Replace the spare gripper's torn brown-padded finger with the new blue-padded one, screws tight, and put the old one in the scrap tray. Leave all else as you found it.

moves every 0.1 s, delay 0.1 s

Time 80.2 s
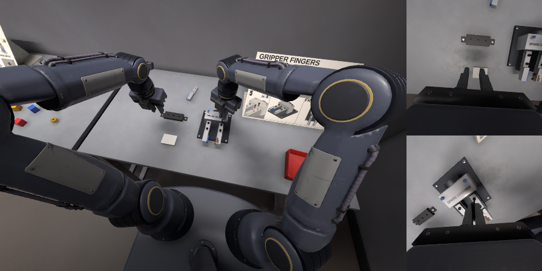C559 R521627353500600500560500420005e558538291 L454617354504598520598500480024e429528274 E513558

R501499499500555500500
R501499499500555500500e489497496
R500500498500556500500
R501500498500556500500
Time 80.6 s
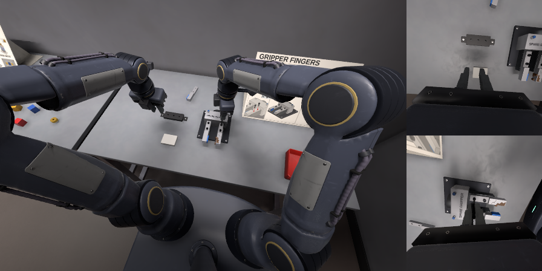C559 R521627353500600500493500400005e554536290 L454617354504598520598500480024e429528274 E513558

R501500499500552500500
R500503499501536500500
R500507499501518500500
R501505499500506500500
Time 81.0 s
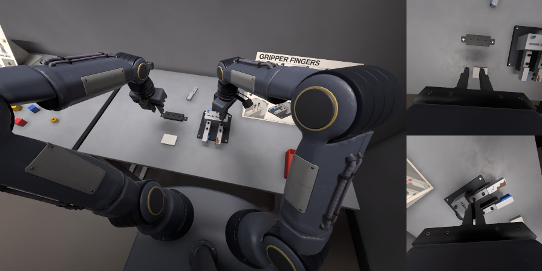C559 R521629353500600501435500424005e548535288 L454617354504598520598500480024e429528274 E513558

R501502499
hold
hold
R501501499500476500500
R501501499500454500500
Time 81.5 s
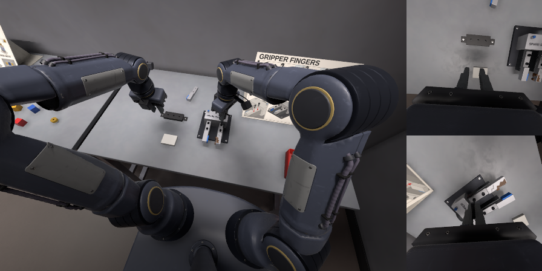C559 R521629353500600500434500425005e548536288 L454618354504598520598500480024e429528274 E513558

R501501499500444500500
R501501499500442500500
R501501499500443500500
R501501499500443500500
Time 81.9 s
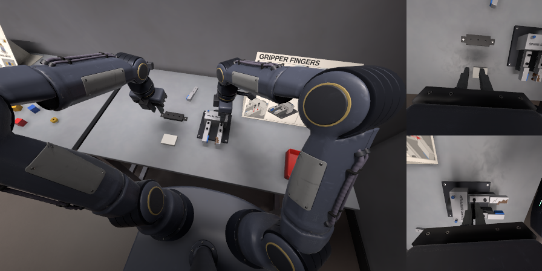C559 R521629353500600500501500400005e553537290 L454618354505598520598500480024e429528274 E513558

R501501499500442500500
R501501499500443500500e518508509
R501501499500443500500
R501501499499443500500
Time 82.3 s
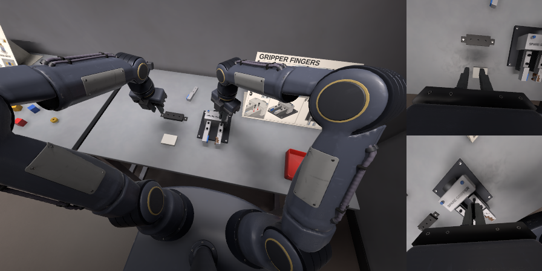C559 R521629353500600500580500440005e562539294 L454617354505598520598500480024e429528274 E513558

R500501499499443500500
R500501499500443500500
R500501499500442501500
R500501499500442501500
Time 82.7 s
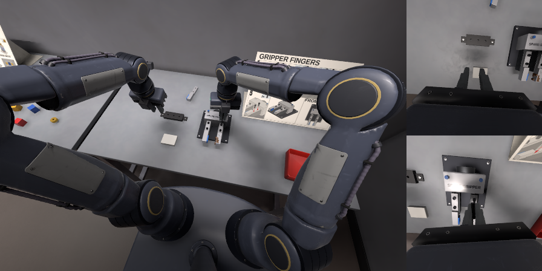C559 R521629353501600500600499507005e565541296 L454617354505598520598500480024e429528274 E513558

R500501499500442500500
R500501499500443500500
R500501499500443501500
R500501499500442501500e515512509
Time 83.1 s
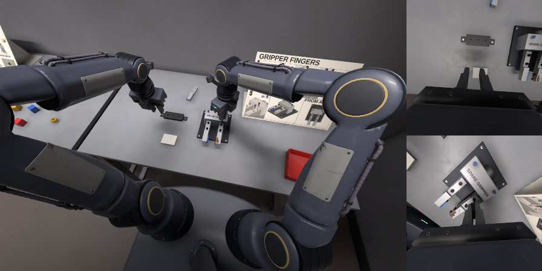C559 R521629353501600500563500578005e570545298 L454617354504598520598500480024e429528274 E513558

R500501499500443501500
R500501499500443500500
R500501499500442500500
R500501499500443501500
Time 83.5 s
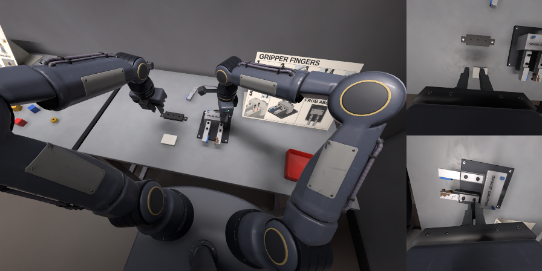C559 R521629353501600500484500599005e575549301 L454617354504598520598500480024e429528274 E513558

R501501499500443501500
R500501499500443501500e513515508
R500501499500443500500
R501501499500447501500
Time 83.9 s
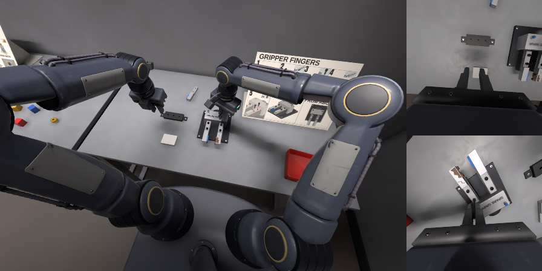C559 R521629353501600500412501547005e580555305 L454617354504598520598500480024e429528274 E513558

R501497499500466501500
R501493499500489500500
R500493499500519500500
R500496499500542500500
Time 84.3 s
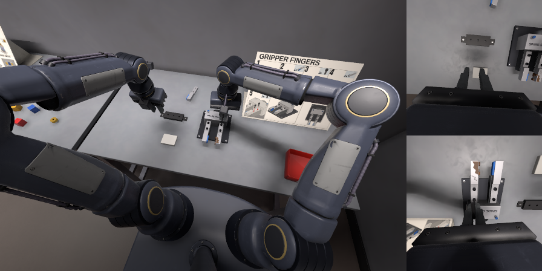C559 R521627353500600500401500514005e581555305 L454617354504598520598500480024e429528274 E513558

R500499499500553500500
R500499499500555500500e492491495
R501499499500556500500
R501499499500557500500
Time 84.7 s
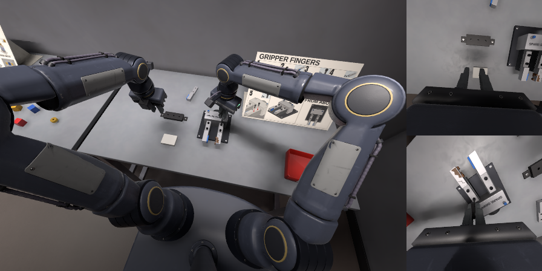C559 R521627353500600500438500578005e578551302 L454617354504598520598500480024e429528274 E513558

R500499499500557500500
R500499499500556500500
R500499498500555500500
R501499499500555500500
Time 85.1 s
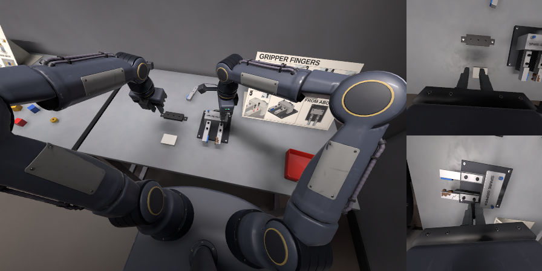C559 R521627353500600500515500599005e573546299 L454617354504598520598500480024e429528274 E513558

R501499499500555500500e491494496
R500500499500555500500
R500499499500556500500
R501499499500556500500
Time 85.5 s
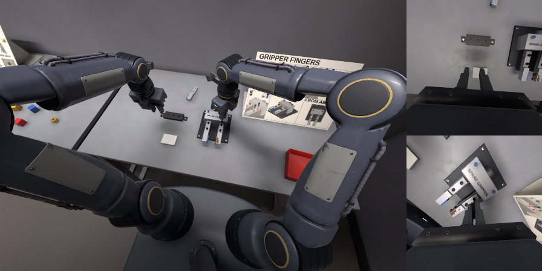C559 R521627353500600499583500556005e568543296 L454617354504598520598500480024e429528274 E513558

R501499499500555500500
R501500499500555500500
R501499498500556500500
R500499498500556500500
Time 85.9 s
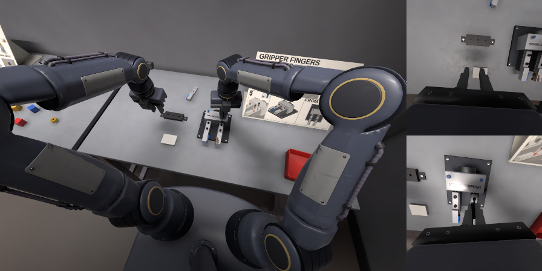C559 R521627353500600499598500479005e563540294 L454617354504598520598500480024e429528274 E513558

R500499499500555500500
R501499499500556500500e489496496
R501499499500556500500
R501500499500555500500
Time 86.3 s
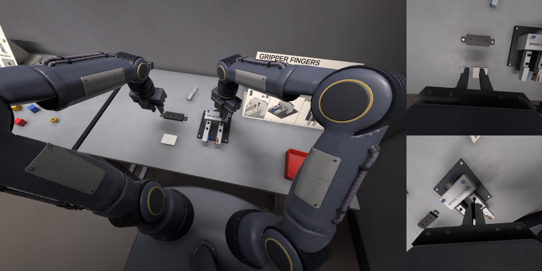C559 R521627353499600499551500414005e558537291 L454617354504598520598500480024e429528274 E513558

R500500498500555500500
R500499498500555500500
R500499498500556499500
R501500499500552499500
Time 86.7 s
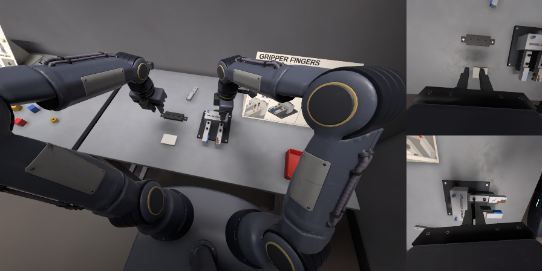C559 R521627353499600500473500404005e551536288 L454617354504598520598500480024e429528274 E513558

R501504499501535500500
R501507499501517500500
R501505499500506500500
hold
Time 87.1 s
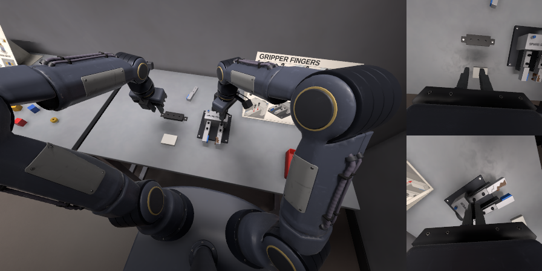C559 R521629353500600501435500424005e548535288 L454617354504598520598500480024e429528274 E513558

hold
R501501499500477500500
R501502499500454500500e516503507
R501501499500443500500
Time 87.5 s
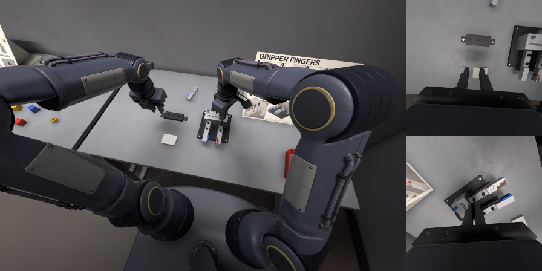C559 R521629353500600500451500413005e551536289 L454617354505598520598500480024e429528274 E513558

R501501499500444500500
R501501499500443500500
R501502499500443500500
R501502499500443500500
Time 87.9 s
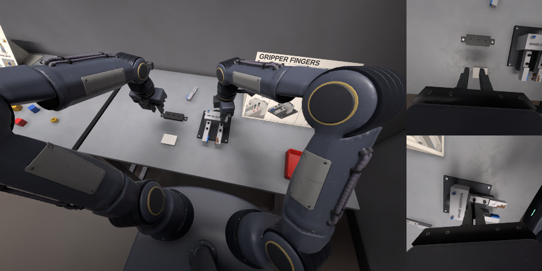C559 R521629353500600500530500404005e557538291 L454617354505598520598500480024e429528274 E513558

R501501499500443500500
R501502499499442500500
R501502499499443500500e517509510
R500502499500443500500
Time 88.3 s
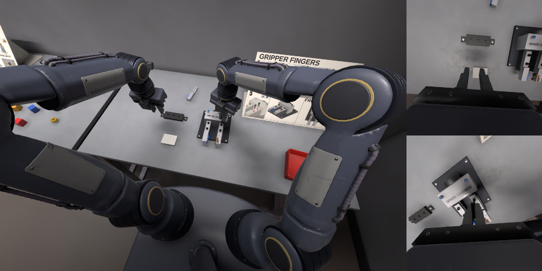C559 R521629353500600500584500446005e561539293 L454617354505598520598500480024e429528274 E513558

R500501499500443501500
R500502499500443501500
R500502499500443500500
R500502499500443500500
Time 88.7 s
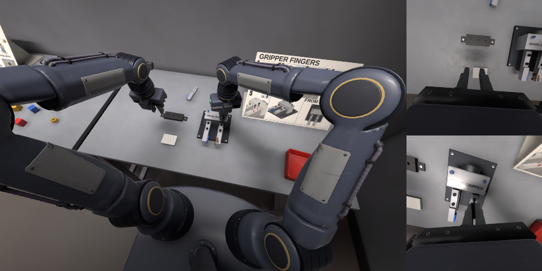C559 R521629353500600499597500525005e567542297 L454618354504598520598500480024e429528274 E513558

R500501499500442500500
R500502499500443501500
R500502499500444501500e514512508
R500502499500444500500
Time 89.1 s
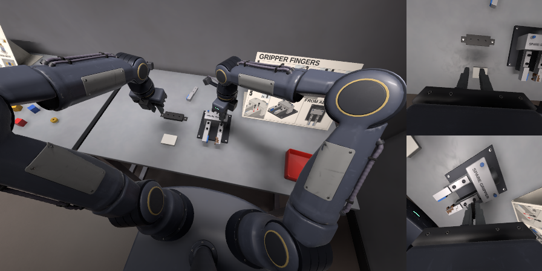C559 R521629353501600500540500592005e573547300 L454618354504598520598500480024e429528274 E513558

R500501499500442500500
R500502499500442501500
R500502499500444501500
R500502499500443501500e513514508
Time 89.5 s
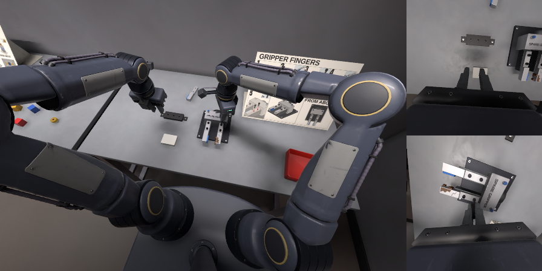C559 R521629353501600500470500595005e576550302 L454617354505598520598500480024e429528274 E513558

R500502499500444500500
R501502498500444500500
R501502498500442500500
R501501499499442501500
